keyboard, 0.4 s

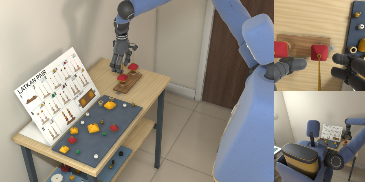R -70 1052 1600, 0 100 0, -44 0 -90, 48, tips 0 -36 159, 15 35 161, -15 35 161. Base. Camera 1945, 0 60 80, 100 -1 0

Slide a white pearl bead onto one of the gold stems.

> d3 r8 s2 x4 thumb 0 5 -1 index 0 -4 -1 middle 0 -4 -1
